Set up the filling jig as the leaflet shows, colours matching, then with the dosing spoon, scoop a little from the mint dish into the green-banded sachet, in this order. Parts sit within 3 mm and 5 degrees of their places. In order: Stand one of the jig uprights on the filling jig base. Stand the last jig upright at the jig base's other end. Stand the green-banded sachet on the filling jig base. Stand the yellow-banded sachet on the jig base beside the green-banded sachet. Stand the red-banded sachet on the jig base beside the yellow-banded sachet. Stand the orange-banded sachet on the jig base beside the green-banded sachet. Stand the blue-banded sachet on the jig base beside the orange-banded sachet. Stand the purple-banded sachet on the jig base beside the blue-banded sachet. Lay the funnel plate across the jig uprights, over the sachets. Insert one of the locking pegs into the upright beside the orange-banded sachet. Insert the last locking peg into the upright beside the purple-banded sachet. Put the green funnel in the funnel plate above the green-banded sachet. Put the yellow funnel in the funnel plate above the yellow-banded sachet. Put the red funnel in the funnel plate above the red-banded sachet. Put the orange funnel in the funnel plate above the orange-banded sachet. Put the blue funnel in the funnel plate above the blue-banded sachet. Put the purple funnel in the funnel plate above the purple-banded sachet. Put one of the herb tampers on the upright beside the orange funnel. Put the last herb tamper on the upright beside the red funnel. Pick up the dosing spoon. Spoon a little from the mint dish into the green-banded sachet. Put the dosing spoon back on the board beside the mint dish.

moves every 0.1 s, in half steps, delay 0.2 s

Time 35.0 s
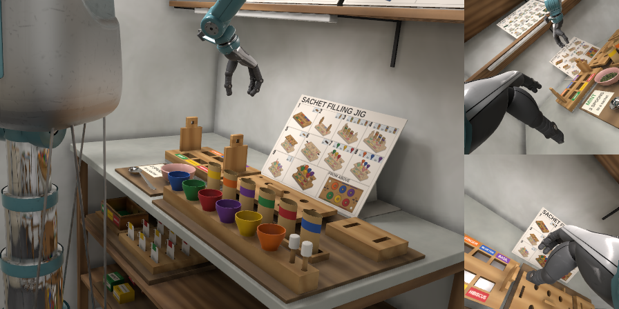C515 R509552621497600509588498547054t515512625i521582625m504581625e512459556 L398565654550586513417551479096t515512623i521394624m504394625e304540594

B526535509
B520528507
B511515504
hold
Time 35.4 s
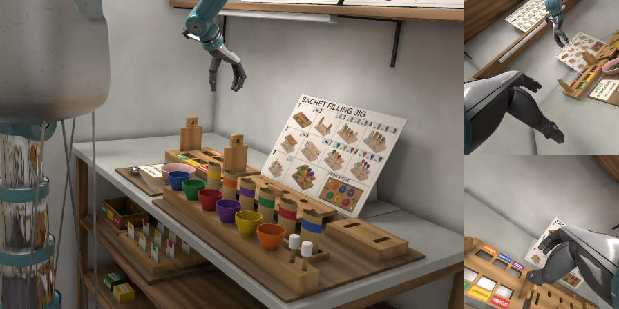C515 R494552641497600509587498549054t515512625i521582625m504581625e500459574 L382565670550586514418552477096t515512623i521394624m504394625e292540607

hold
hold
hold
hold
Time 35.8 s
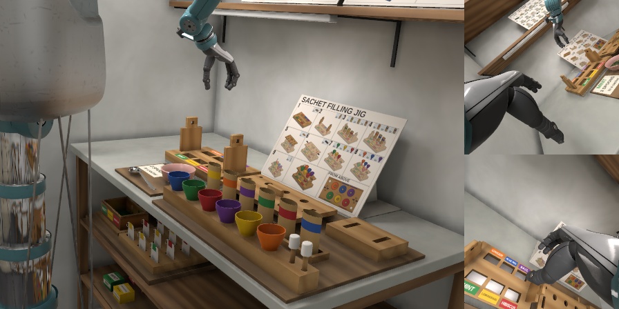C515 R493552642497600509587498549054t515512625i521582625m504581625e500459575 L381565671549586514417551477096t515512623i521394624m504394625e291540607

hold
hold
hold
hold
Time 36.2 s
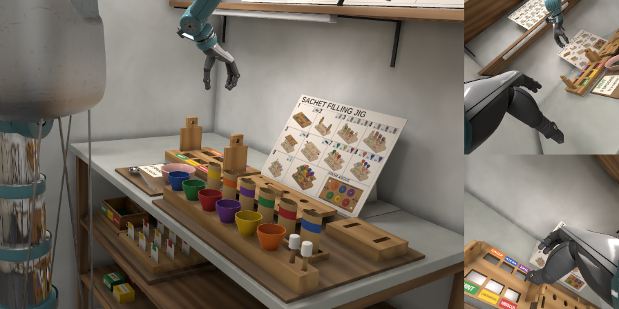C515 R493552642497600509587498549054t515512625i521582625m504581625e500459575 L381565671550586514418551477096t515512623i521394624m504394625e291540607

R500500497t500501500i500499500m500499500
R504494483t500505500i500495500m500495500e503490490
R513492465e505478476
R522506437498498499500t500505500i500495500m500495500
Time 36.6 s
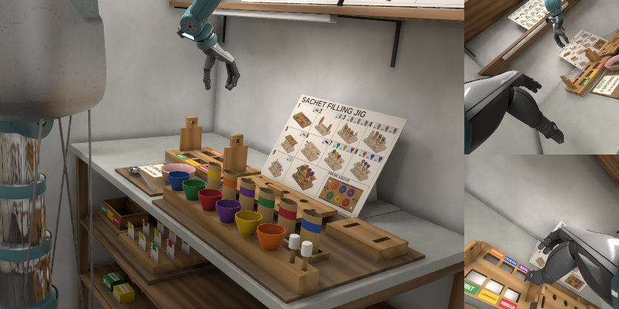C515 R493552642497600509587498549053t515513625i521581625m504581625e500458574 L381565671549586514418551476096t515512623i521394624m504394625e291540607

R529524415t500504499m500498499
R532532403497498500500t501514498i499491499m500495499
R535534399497498500500t500503500i500498500m500499500
R533534406497498498500t499497501i500501501m500501501
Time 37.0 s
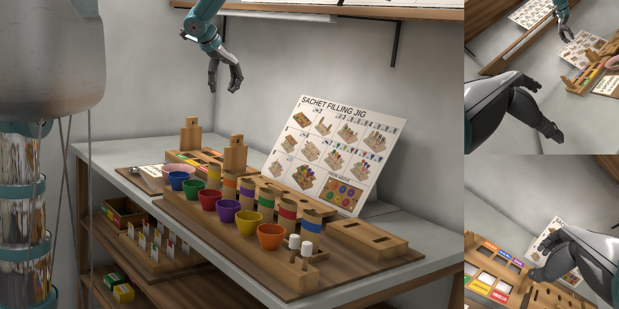C515 R498554627498600508586498550041t516519624i521575625m504575625e506460560 L381565671550586514418551476096t515512623i521394624m504394625e291540607

R529530410497498498500t499493501i500504501e512544393
R524528421m500501500e503528414
R520528431497498500500e497490456
R520526433
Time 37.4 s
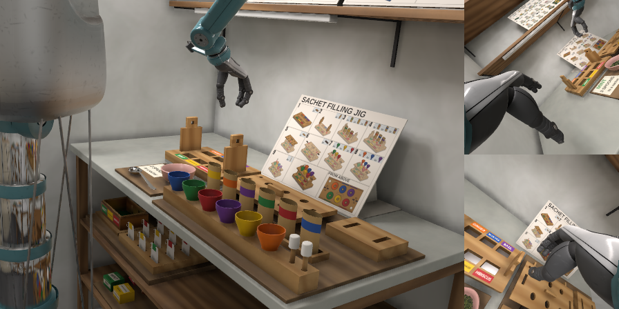C515 R505561607498600506586498552041t515519625i521575626m504575626e509469538 L381565671550586514418552477096t515512623i521394624m504394625e291540607

R526526425497498498500
R531530412
R535534399496498499500
R535536395
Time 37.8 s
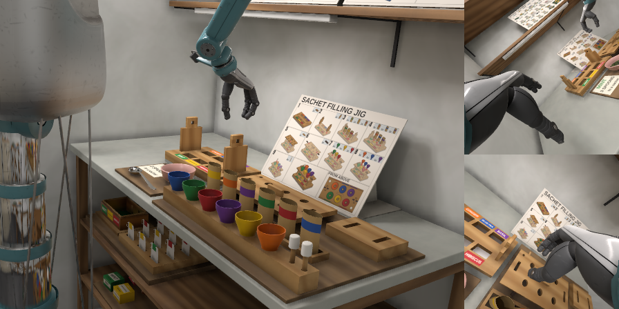C515 R509566592499600505584498554042t515518625i521575626m504575625e507461535 L381565672550586514418551476096t515512623i521394624m504394625e291540607

R534536394496498499500
R534536397
R534536397497498498500
R533538398
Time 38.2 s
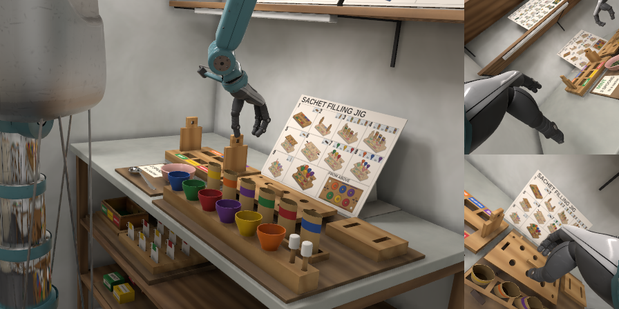C515 R517574570499600503584499555042t515518625i521575626m504575625e506459531 L381565671550586514418552477096t515512623i521394624m504394625e291540607

R529534410497498500500
R521528432497498500500
R518522447
R516520453498500499500e497520473
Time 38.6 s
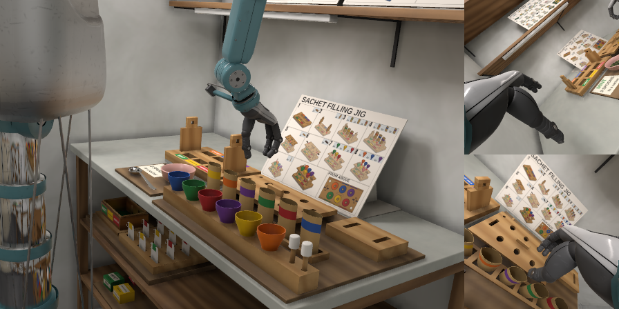C515 R523581550499600501583500556042t515518625i521575626m504575625e507463527 L381565671550586514418551477096t515512623i521394624m504394625e291540607

R516522457e491522454
R512528466498500499500e491530457
R509534470e493532465
R507532476498498499500e494532474
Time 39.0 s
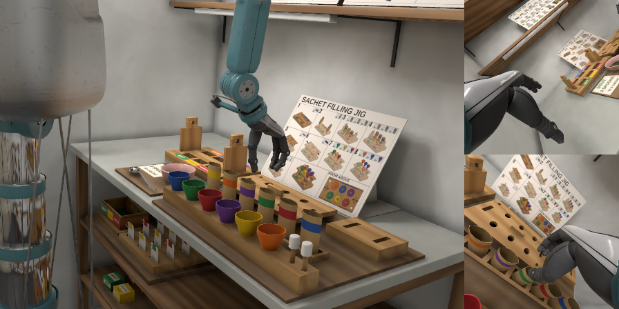C515 R527586541499600501583500556042t515518625i521575626m504575625e505468520 L381565671550586514418551476096t515512623i521394624m504394625e291540607

R504526488e496526482
R501518496
R501510498
R501504498
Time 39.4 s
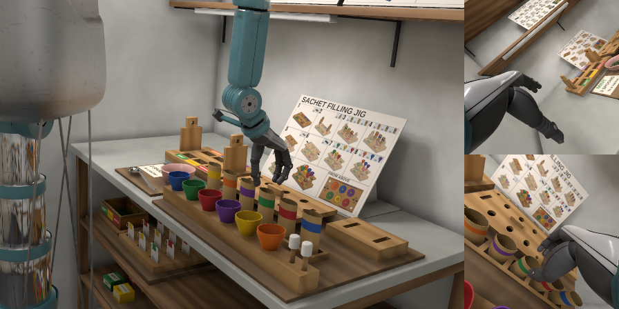C515 R528592537500600500582500557042t515518625i521575626m504575625e505474516 L381565671549586514418551476096t515512623i521394624m504394625e291540607

R500502500
hold
hold
R500514500e501512496
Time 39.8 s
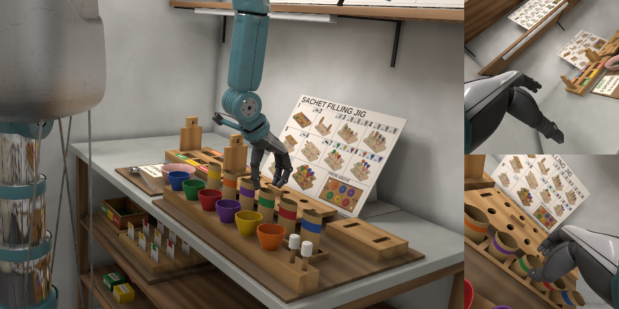C515 R528593536500600500582500557042t515518625i521575626m504575625e505475517 L381565671549586514418551477096t515512623i521394624m504394625e291540607

R501526498e498526496 Le500500500
R502530501e498530499 Le500496500
R502522501e501522506
hold
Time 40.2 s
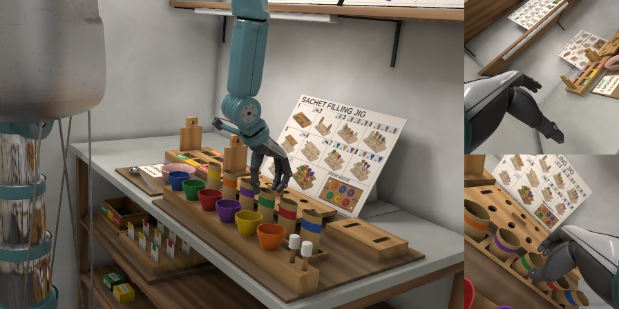C515 R528598536500600500582500557042t515518625i521575626m504575625e505479516 L381565671549586514418551477096t515512623i521394624m504394625e291540607

hold
R498500499
hold
hold
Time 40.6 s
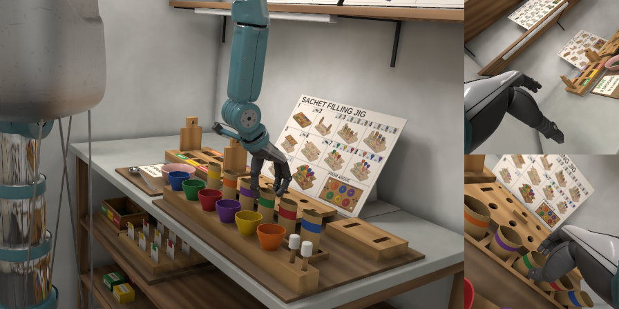C515 R528599536500600500582500557042t515518625i521575626m504575625e505480517 L381565671549586514418551477096t515512623i521394624m504394625e291540607

R500504500 L500504500
R500508500e500508500 L500510500e494502505
R502508501e500508500 Le490500507
hold
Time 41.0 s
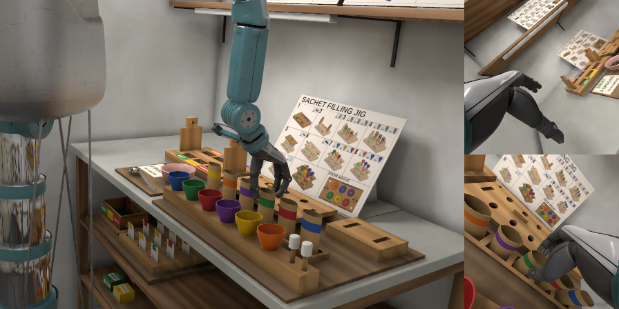C515 R528600536500600500582500557042t515518625i521575626m504575625e505481517 L381566671550586514418552477096t515512623i521394624m504394625e290540608

L500500500
hold
hold
Rt500502500i500498500
Rt500508500i500493500m500494500
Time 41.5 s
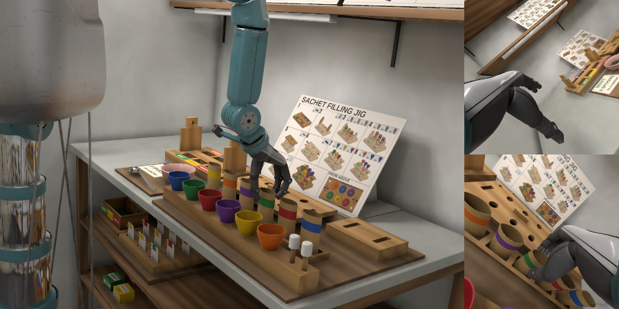C515 R528600536500600500582500557042t515518625i521575626m504575625e505482517 L381566671549586514418551477096t515512623i521394624m504394625e289540608

Rt500512500i500488500m500488500
Rt500508500i500494500
Rt500505500i500494500m500495500
Rt501507498i500494498m500499499
Rt502520493i500486495m500495497
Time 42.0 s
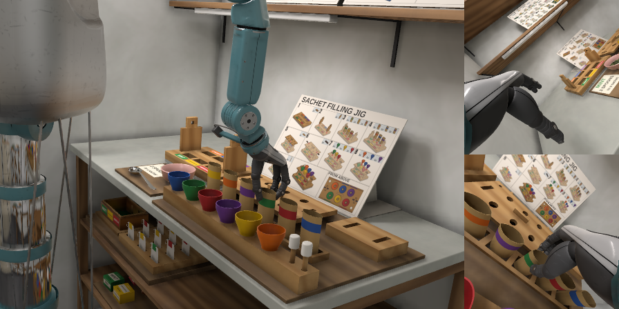C515 R528600536500600500582500557024t515527625i521566626m504566626e505482517 L381566671549586514418551476096t515512623i521394624m504394625e289540608

Rt503531487i499480492m500491496
Rt502521492i499486495m500494497
Rt502518494i499487496m500494498
Rt502515495
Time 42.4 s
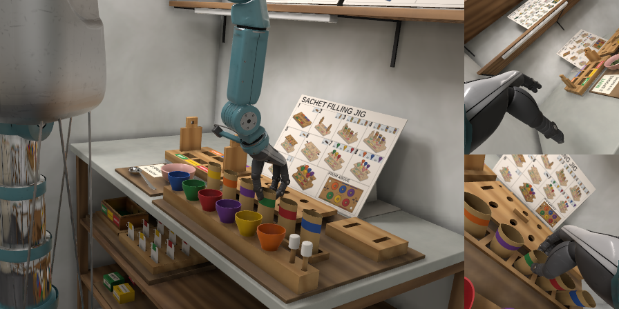C515 R528600536500600500582500557017t515532623i521563625m504564624e505482517 L381566671549586514418551476096t515512623i521394624m504394625e289540608

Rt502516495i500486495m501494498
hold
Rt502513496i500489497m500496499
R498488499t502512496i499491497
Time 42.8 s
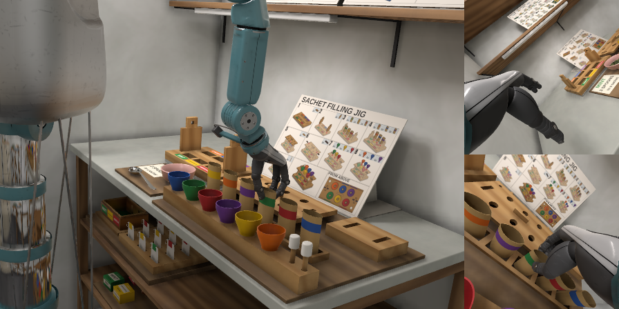C515 R528600536500600500582500557014t515533623i521561624m504563624e505482517 L381566671549586514418551476096t515512623i521394624m504394625e289540608

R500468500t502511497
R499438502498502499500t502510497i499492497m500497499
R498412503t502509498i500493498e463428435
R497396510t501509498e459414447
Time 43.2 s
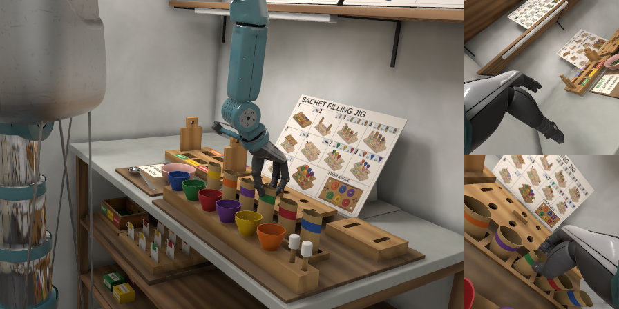C515 R528596536500600500582500557014t515533623i521561624m504563624e502476509 L381566671549586514418551477096t515512623i521394624m504394625e289540608

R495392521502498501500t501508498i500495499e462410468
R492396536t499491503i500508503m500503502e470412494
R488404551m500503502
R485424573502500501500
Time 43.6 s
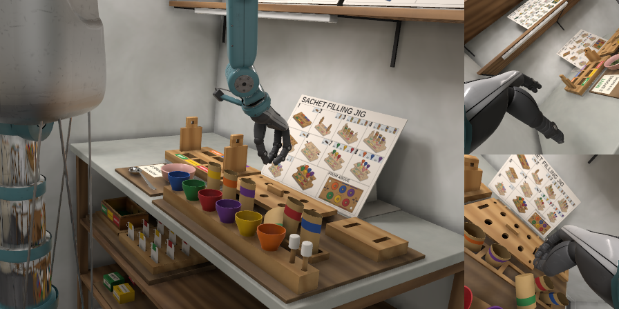C515 R527574539500600499582500557001t516541621i521554623m504560623e494457502 L381566671549586514418551476096t515512623i521394624m504394625e289540608

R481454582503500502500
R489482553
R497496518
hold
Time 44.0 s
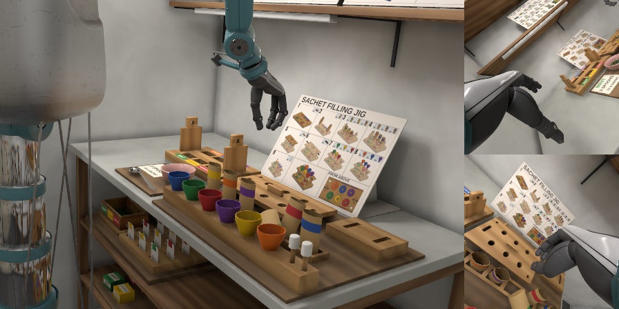C515 R524560554499600500582500557016t515531624i521563626m504563625e494447510 L381566671549586514418551476096t515512623i521394624m504394625e289540608

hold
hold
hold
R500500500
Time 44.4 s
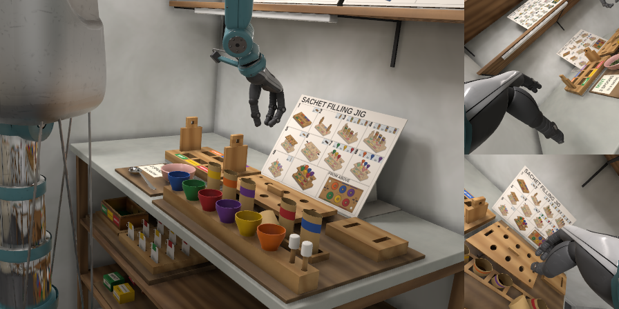C515 R524560555499600501582500557016t515531624i521563626m504563625e494448509 L381566671549586514418551477096t515512623i521394624m504394625e289540608

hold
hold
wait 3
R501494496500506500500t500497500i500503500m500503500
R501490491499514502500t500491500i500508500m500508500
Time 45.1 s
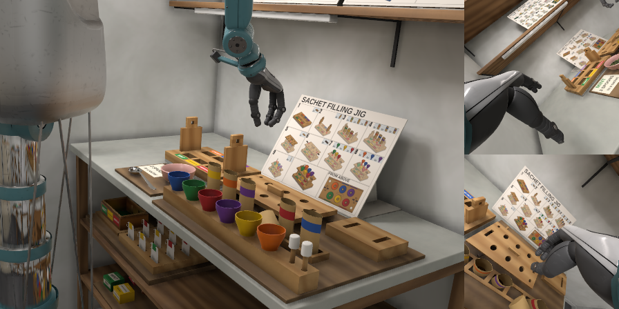C515 R524560555499600501582500557017t515531624i521563626m504563625e494448509 L381566671549586514418551476096t515512623i521394624m504394625e289540608

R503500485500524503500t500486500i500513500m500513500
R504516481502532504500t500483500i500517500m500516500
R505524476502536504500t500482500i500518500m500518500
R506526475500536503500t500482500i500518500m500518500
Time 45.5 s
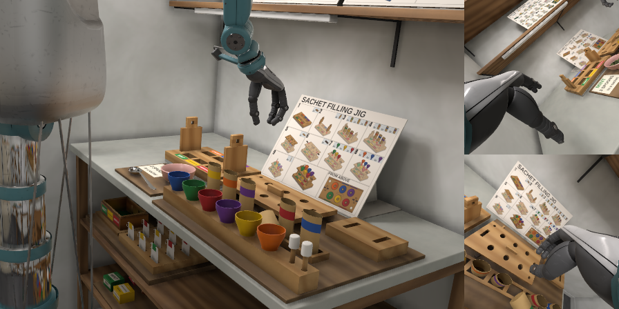C515 R524559552498600501589501546037t515521624i521573626m504573625e494447510 L381566671550586514418551476096t515512623i521394624m504394625e289540608

R505526476500536503500t500482500i500517500m500518500
R503526475500538503500t500483499i500514499m500518500
R504526473499538504500t500486498i500510499m500513500
R506526475501538506500i500508498
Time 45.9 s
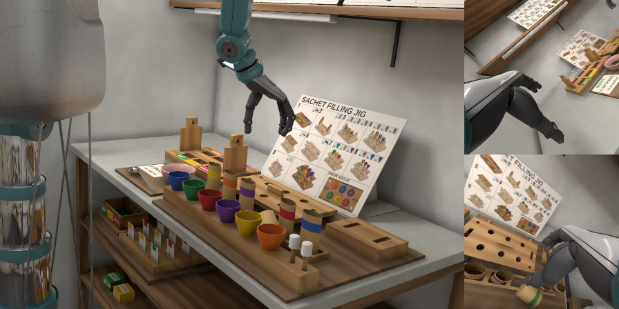C515 R525565547496600503598503520083t515498625i521596626m504596626e497452511 L381566671549586514418551476096t515512623i521394624m504394625e289540608

R505528476502538504500
R505528476500538503500t500499500m500501500
R503526475500538503500
R504526473500538503500
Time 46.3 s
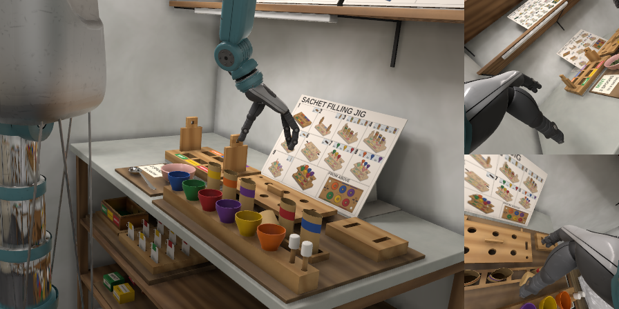C515 R526571542494600506599506492096t515488623i521604625m504606626e500456512 L381566671549586514418551477096t515512623i521394624m504394625e289540608

R506526475500536503500
R505526476499536504500
R503526478501538506500
R505526476502538504500
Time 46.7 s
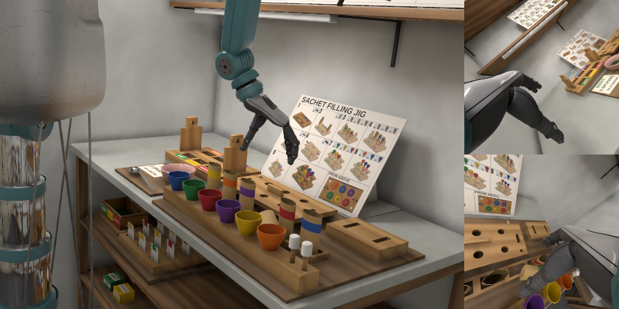C515 R527576537493599508593509465096t515488623i521603625m504606626e502461514 L381566671549586514418551477096t515512623i521394624m504394625e289540608

R503526475500538503500
R504526473500538503500
R503526475500536503500
R505526476500536503500
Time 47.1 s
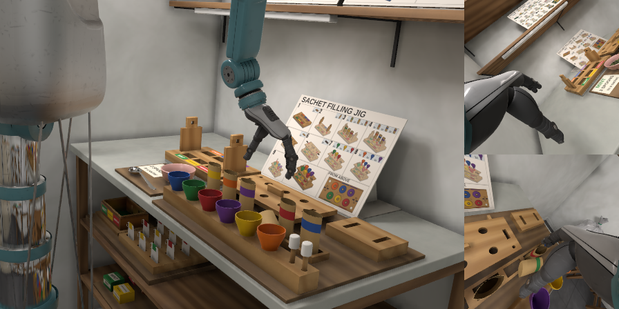C515 R528582532493599511579512440096t515488623i521603625m504606626e503466516 L381566671549586514418551477096t515512623i521394624m504394625e289540608

R505526476501538506500
R506526475501538506500
R503526475500536503500
R503526475500536503500
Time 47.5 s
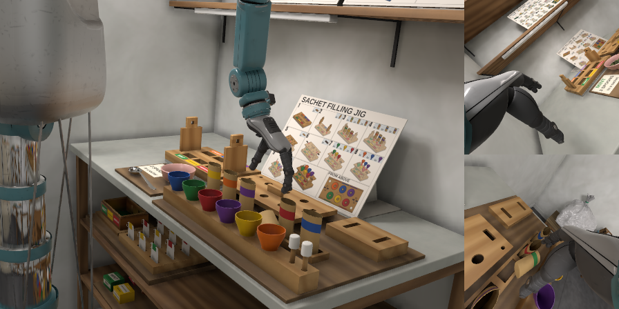C515 R529588526493599514559515421096t515488623i521603625m504606626e505470518 L381566671549586514418551477096t515512623i521394624m504394625e289540608

R503530475500538503500
R505534476500536503500
R504542481500530503500
R503546485500522503500
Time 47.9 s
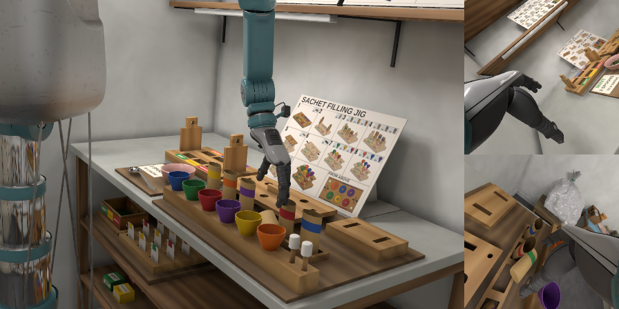C515 R529594521496599516535517408096t515488623i521603625m504606626e506476520 L381566671549586514418551477096t515512623i521394624m504394625e289540608

R501538491
R500524497500504500500
R498512499
R500506500
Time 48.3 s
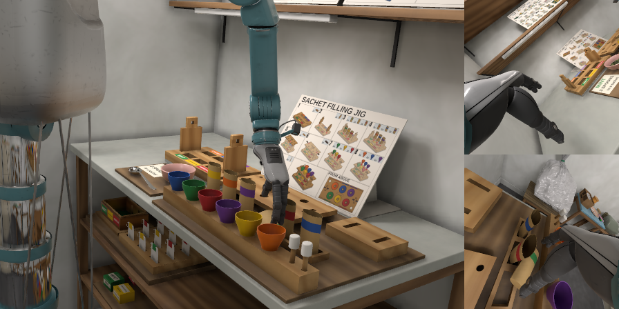C515 R530602519496598518522518404096t515488623i521603625m504606626e507483523 L381566671549586514418551476096t515512623i521394624m504394625e289540608

hold
hold
R500500500
hold
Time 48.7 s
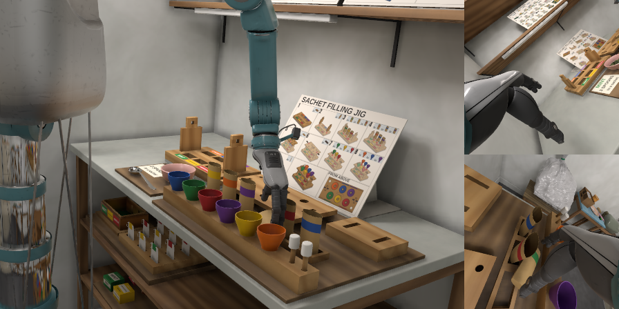C515 R530604519496598517521518404096t515488623i521603625m504606626e507484523 L381566671549586514418551477096t515512623i521394624m504394625e289540608

R500502500
R499512502499500502500
R498524503
R497528505
R498526506
R499526504
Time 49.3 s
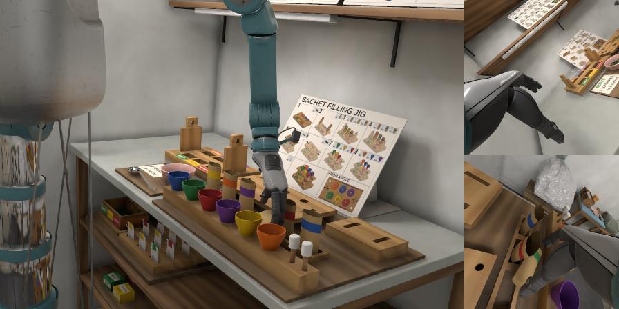C515 R530607519496598517521517404096t515488623i521603625m504606626e507488525 L381566671549586514418551476096t515512623i521394624m504394625e289540608

R499524504
R499514502
hold
hold
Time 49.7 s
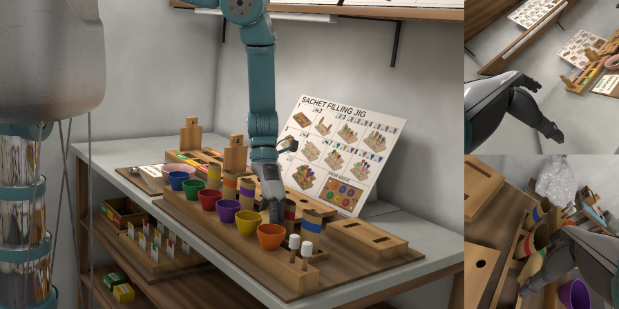C515 R529612520496598517521518404096t515488623i521603625m504606626e507492527 L381566671549586514418551476096t515512623i521394624m504394625e289540608

Rt500503501i500498501m500498500
Rt500508501i500493500m500492499
Rt500512501i500489500m500489499
Rt500499500i500503500m500488500
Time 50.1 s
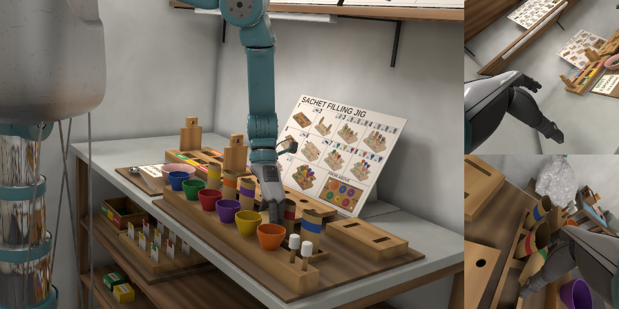C515 R529612520496598517521517404096t515489623i521602625m504605626e507492527 L381566671549586514418551477096t515512623i521394624m504394625e289540608

Rt500504501i500500501m500500501
Rt500509502i500497501m500501501
Rt500513502i500491501m500501500
Rt500512502i500495500
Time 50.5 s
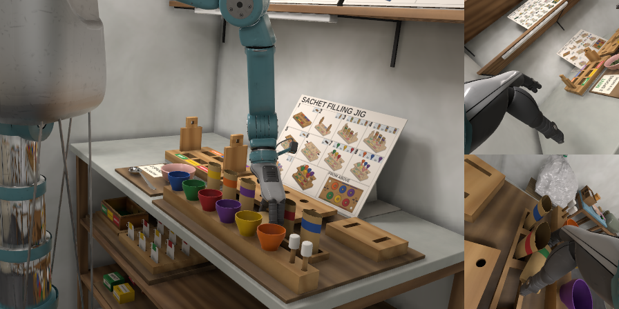C515 R529612520496598517521517404093t515491624i521601626m504597626e507492527 L381566671549586514418551477096t515512623i521394624m504394625e289540608

Ri500496500
Ri500497500
Ri500498499
Rt501507501i500499500
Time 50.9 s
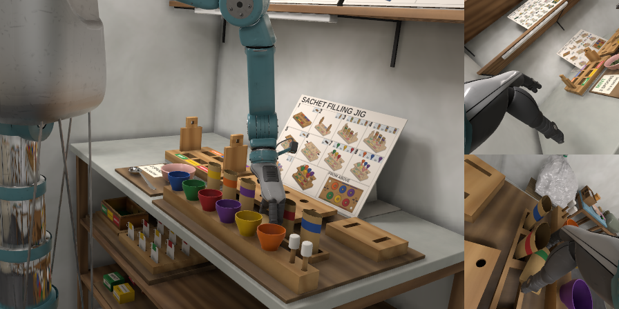C515 R529612520496598517521517404088t515494624i521596627m504597625e507492527 L381566671549586514418551477096t515512623i521394624m504394625e289540608

Rt500501500i500499500
Rt500497499i500498501m500501500
Rt500496499i500499500m500502500
Rt500496500i500501500m500503500
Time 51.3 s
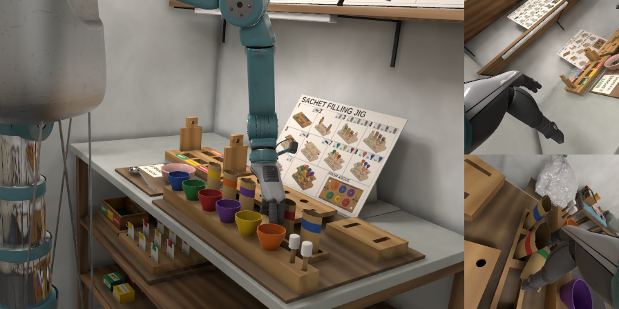C515 R529612520496598517521517404086t515496625i521598626m504597625e507492527 L381566671549586514418551477096t515512623i521394624m504394625e289540608

Rt500497500m500503500
Rt500496499m500504500
Rt500497499i500503499m500507500
Ri500503499
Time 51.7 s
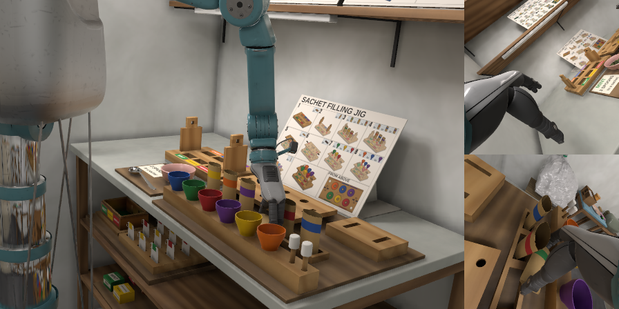C515 R529612520496598517521517404094t515491624i521599626m504600625e507492527 L381566671549586514418551477096t515512623i521394624m504394625e289540608

Ri500504499m500503500
Ri500505498
Ri500505498
Ri500504499
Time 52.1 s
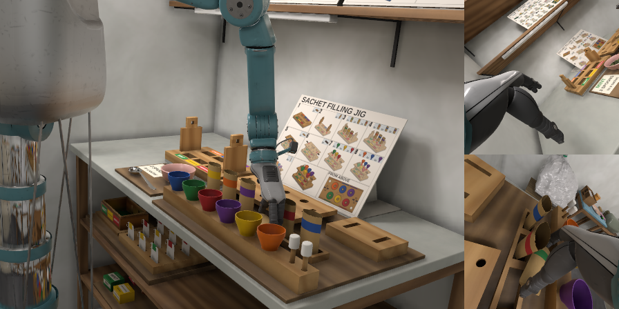C515 R529612520496598517521517404096t515488623i521601626m504606625e507492527 L381566671549586514418551477096t515512623i521394624m504394625e289540608

hold
hold
Ri500502499
hold
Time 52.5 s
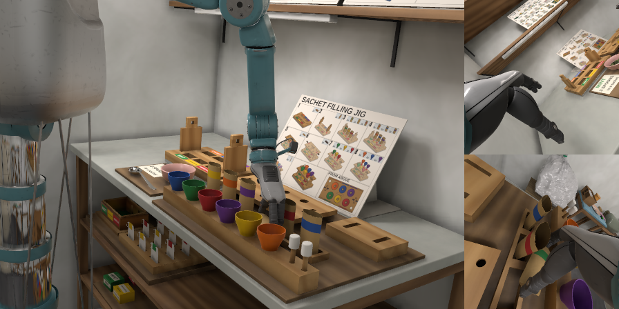C515 R529612520496598517521517404096t515488623i521605625m504606625e507492527 L381566671549586514418551477096t515512623i521394624m504394625e289540608

hold
hold
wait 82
R496502502499498504500
R493506503496494509500
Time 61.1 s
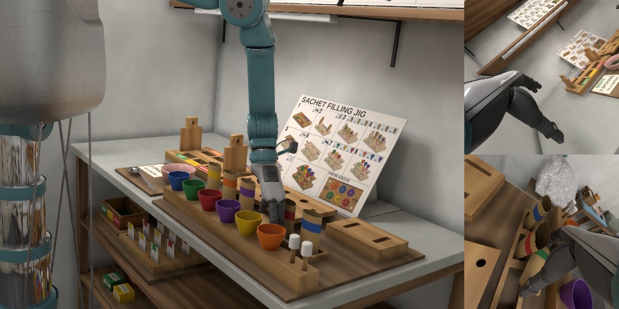C515 R529612520496598517521517404096t515488623i521606624m504606625e507492527 L381566671549586514418551477096t515512623i521394624m504394625e289540608

R492506504495492511500
R492506504494492508500
R494504501495494507500
hold
